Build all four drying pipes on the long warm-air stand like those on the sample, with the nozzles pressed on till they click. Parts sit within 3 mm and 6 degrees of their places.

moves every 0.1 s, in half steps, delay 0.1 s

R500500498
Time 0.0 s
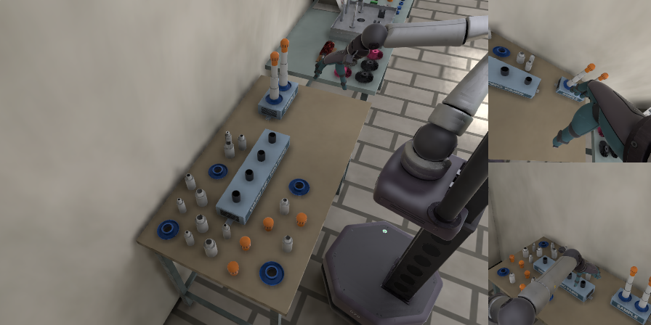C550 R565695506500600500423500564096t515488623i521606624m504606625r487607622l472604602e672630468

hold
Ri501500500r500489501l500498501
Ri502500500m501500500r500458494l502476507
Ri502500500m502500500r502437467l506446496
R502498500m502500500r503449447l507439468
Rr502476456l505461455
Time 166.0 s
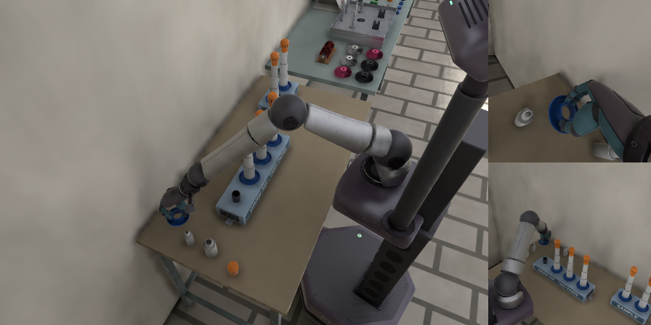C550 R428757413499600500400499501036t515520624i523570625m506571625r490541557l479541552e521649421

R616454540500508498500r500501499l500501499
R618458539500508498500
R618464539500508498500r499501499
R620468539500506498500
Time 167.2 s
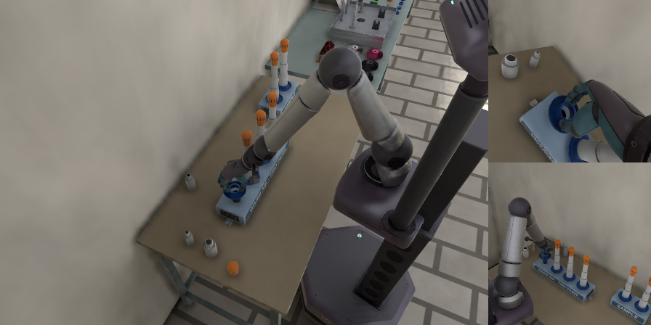C550 R474749429500600500401500511035t515520624i523570625m506571625r490542556l478542551e547622421

hold
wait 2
R502502500
R500506498502500500500
R500510498
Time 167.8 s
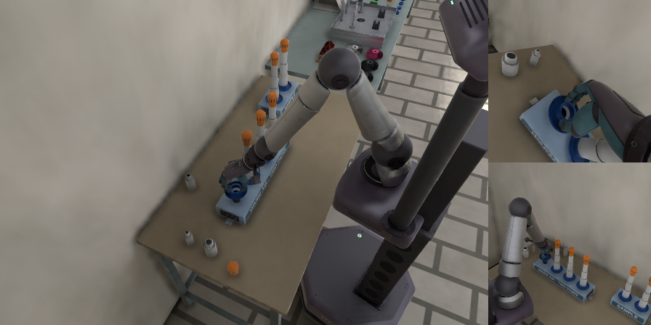C550 R475750429500600500401500511035t515520624i523570625m506571625r490542556l478542551e546622421

R500512498
R502512500
R502512500
R502512500
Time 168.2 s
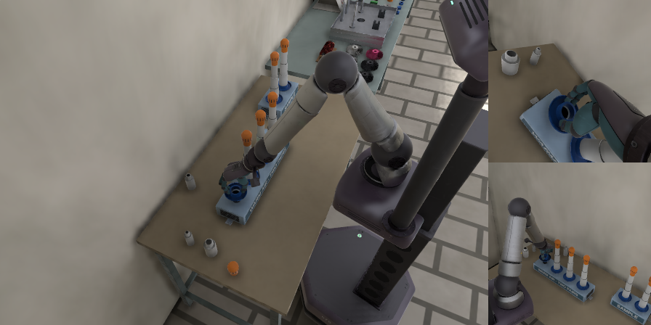C550 R474752429500600501401500511035t515520624i523570625m506571625r490542556l478542551e544623420

R502512500
R502512500
R502512500
R502512500
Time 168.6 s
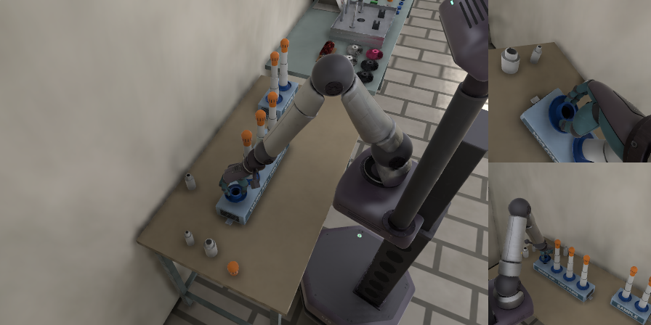C550 R474754429500600501401500511035t515520624i523570625m506571625r490542556l478542551e542625419

R502512500
R504512502
R504512502e490510488
R504512500e490512488
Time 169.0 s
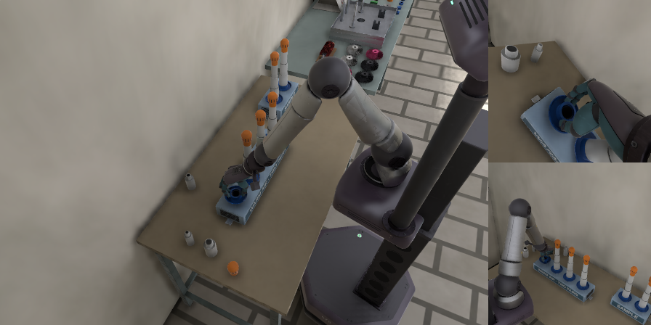C550 R474757429500600501401500511035t515520624i523570625m506571625r490542556l478542551e540626419

R502512498
R502512500
R502512502
R502514502
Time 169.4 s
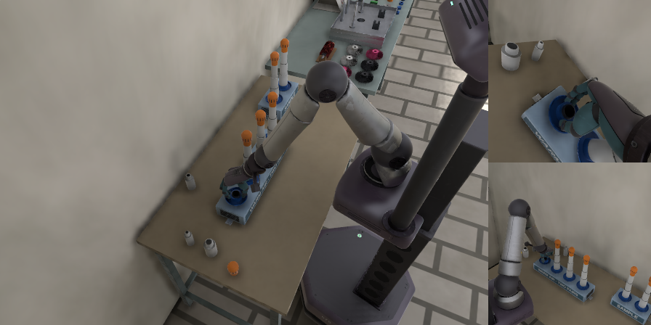C550 R474759429500600501401500511035t515520624i523570625m506571625r490542556l478542551e539628417

R502512500
R502512500
hold
Rt502531491r500501499
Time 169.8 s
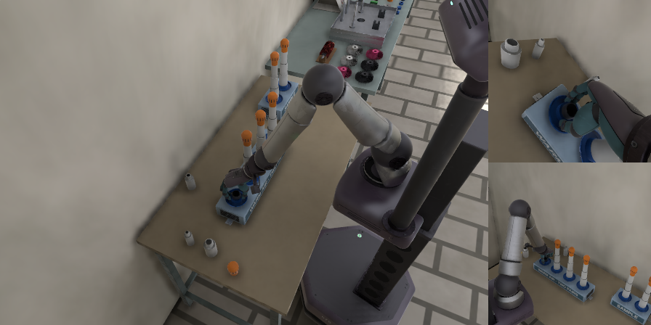C550 R474761429500600501401500511035t515520624i523570625m506571625r490542556l478542551e537630417

hold
hold
R502498500t501522495i499490498m500490497
R502496500t500506499i500497499m500497499
R502492500t500499500i500501500m500501500
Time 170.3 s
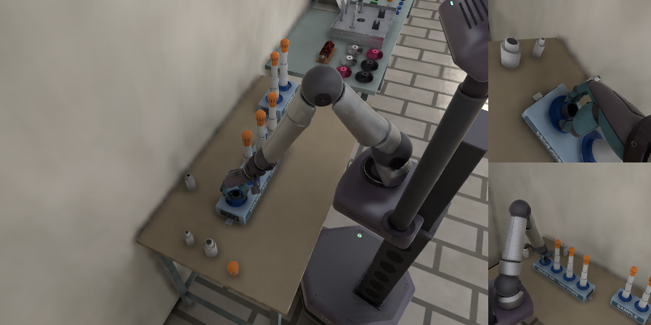C550 R474761429500600501401500511037t515519624i524570625m506572625r490543556l478542551e537630417

R502484500t500497500i500503500m500503500
R502472498t500495500i500506500m500505500r500499501
R500458492t500487500i500517500m500516500r500499502l500499501
R489448472500494500500t500489500i500514500m500512500r500498506l501498505
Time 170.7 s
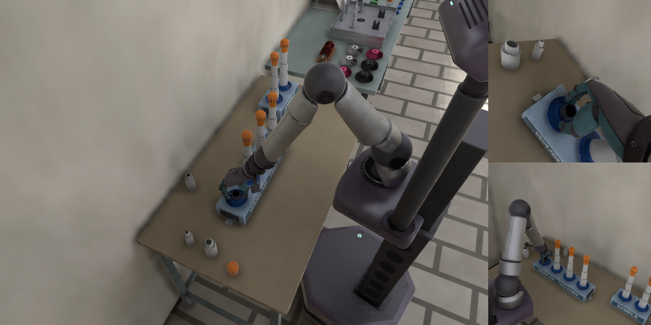C550 R474758428500600501401500511050t515513624i524578626m506579625r490542557l478542551e540627417

R476448449500490500500t500494500i500508500r500499504l500498504
R461460419500484500500l501498506
R452476400500480500500r500500502
R448492390500478500500l501500504
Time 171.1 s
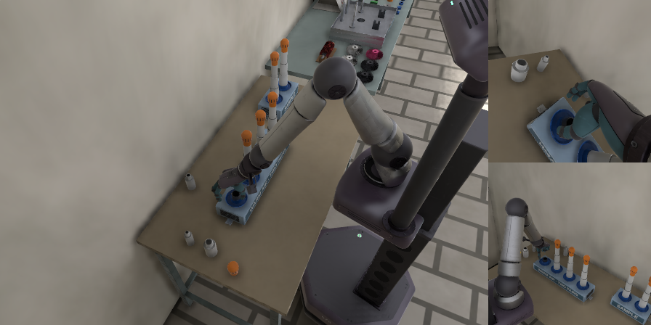C550 R468751417500600501400500503065t514507624i524586626m506586625r490541561l479539557e543625415

R446504388500476500500r500500502l500500502
R446512388498476500500r500500502
R448518390498478500500r500500502
R452520400498480500500r500500502
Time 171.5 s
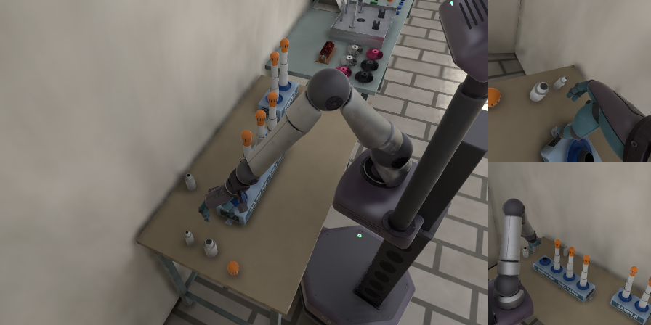C550 R457753396501600500401501488064t514507624i524586626m506586625r490541564l478539559e538630410

R459520412500482502500r500500502
R469516435500486502500
R480512455500490502500
R491506474
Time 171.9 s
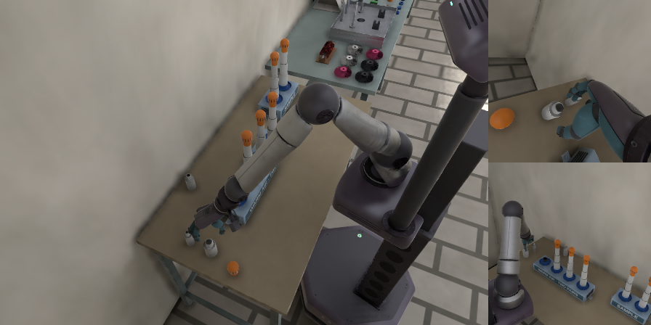C550 R452756385500600501402500480064t514507624i524586626m506586625r490541566l478539559e533635406

hold
hold
hold
hold
R502518502t501505500i500496500m500495500
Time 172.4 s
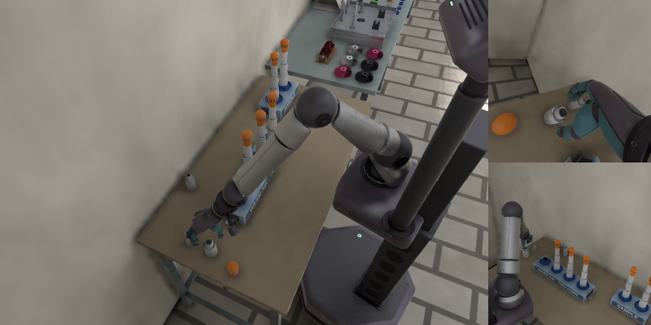C550 R452756384500600500402500480064t514507624i524586626m506586625r490541566l478539559e533636405

R502540502
R502558502i500495500m500495500
R502560500t500504500i500495500m500495500
R502548500t500504500i500495500m500495500
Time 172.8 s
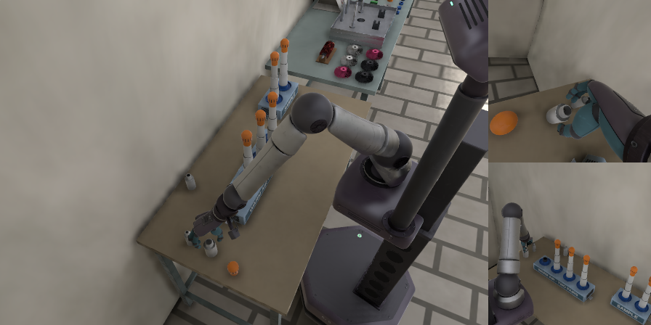C550 R451764384500600500402500480054t515512624i524581626m506580625r490541566l478539559e529641403

R502534500t500504500i500495500m500495500
Rt500504500i500495500m500495500
R502506500t500504500i500495500m500495500
Rt500504500i500494500m500495500
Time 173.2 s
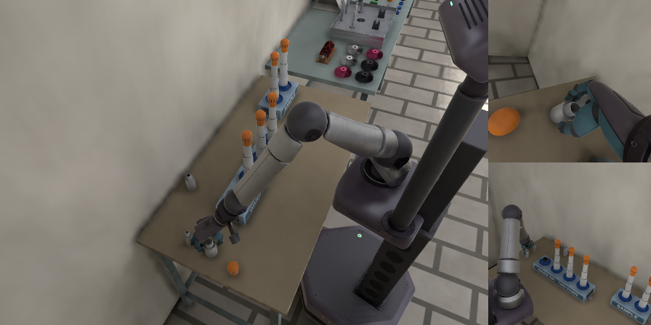C550 R451769384500600500402500480041t515517624i524573626m506573625r490541566l478539559e527644401

Rt500504500i500494500m500495500
Rt500504500i500494500m500495500
Rt500501500i500499500m500499500
Rt501513497i499494498m500496498r500500499l501500499
R504498500t502526493i498489496m500491496r500500497l501500497
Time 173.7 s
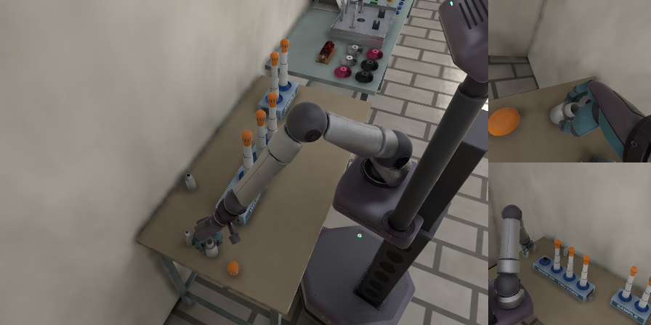C550 R451769384500600500402500480036t515520624i524570625m506570625r490541565l479539559e527644401

R504490500t503533490i498485495m499486494
R504480500t503530491i498484496m499486495r500500497
R504462504t503531491i498483496m499485495r500500497l501501497
R508446512500502500500
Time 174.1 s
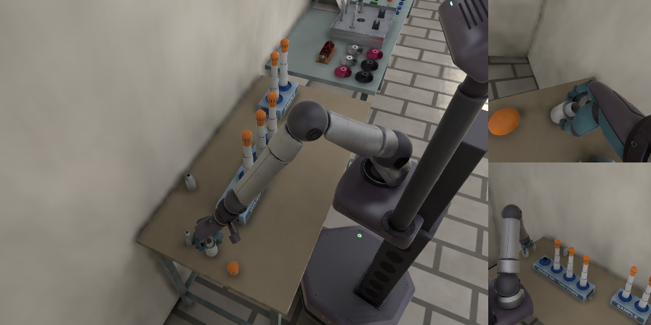C550 R452765384500600500402500480034t515521624i524569625m506570625r490540561l479539555e528642402

R517426531498506500500t502523494i499487497m500489497r500500497
R528418553500510500500t501522495i499489497m500490497r500501497l500500498
R539416577500514500500l500500498
R550420590500518500500r500501497l500500498
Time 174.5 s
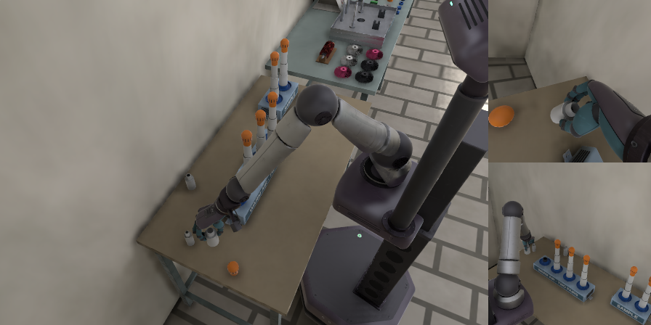C550 R456752393500600500401500486034t515520624i524569625m506570625r490541558l479540553e536632408

R556430604500522500500
R558438610500524500500t503524494i498488497m500489496r500501498l500501499
R561450616500524498500t503527492i498487496m500488495
R563458616500524498500t503524494i498488497m500489496r499501499
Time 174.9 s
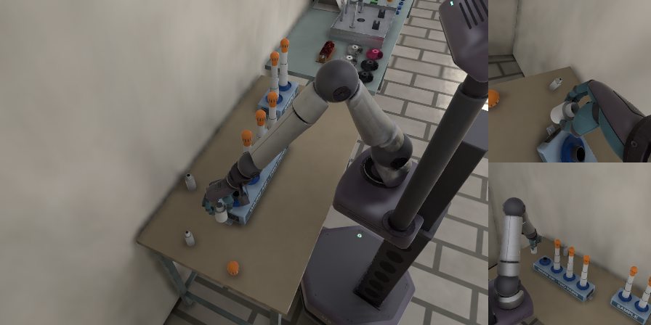C550 R464743409500600500400500498034t515520624i524569625m506570625r490542556l479541551e547622415

R558472610500522498500t503523494i498489497m500490497r499501499l500501499
R552486594500518500500
R537502569500514500500i499489497
R526514545
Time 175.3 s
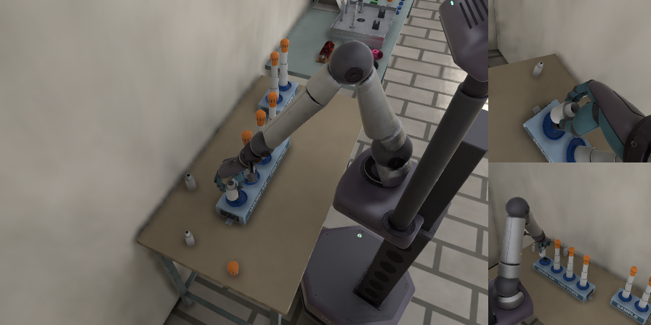C550 R474740427500600499401500510034t515520624i524569625m506570625r490543556l478542551e554618423

R513512524
R508508510502502500500
hold
hold
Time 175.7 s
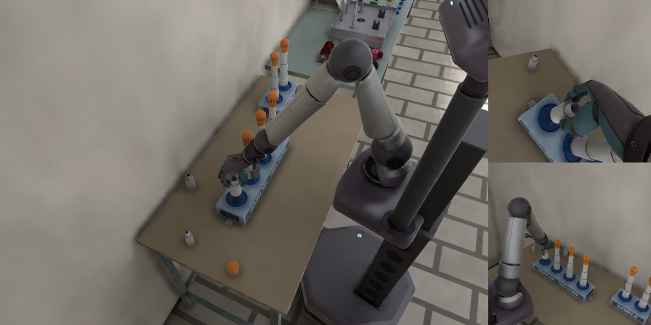C550 R475742429500600500401500511034t515520624i524569625m506570625r490543556l478542551e553618423

hold
hold
R500502500
R500506500502500500500
R500510500
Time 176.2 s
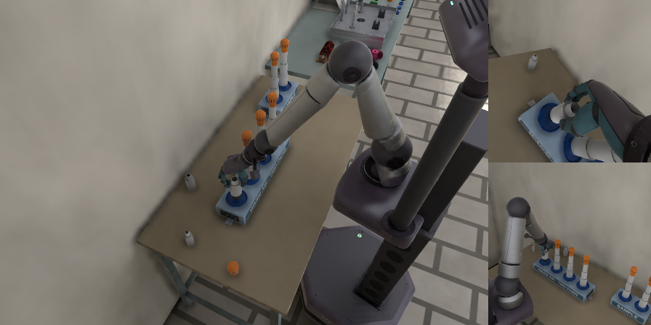C550 R474742429500600500401500511034t515520624i524569625m506570625r490543556l478542551e552618422

R502512500
R502512500
R502512500
R502512500
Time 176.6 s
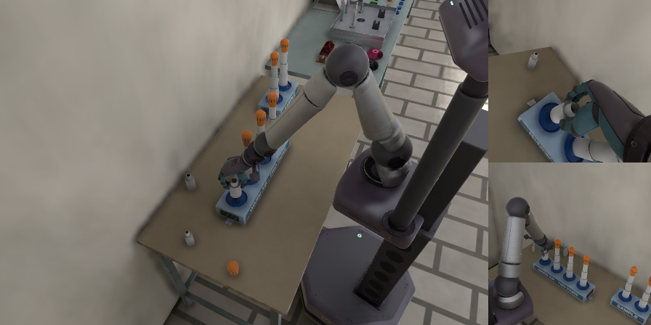C550 R474745429500600501401500511034t515520624i524569625m506570625r490543556l478542551e550620421

R502512500
R504512500
R504512500
R504512500
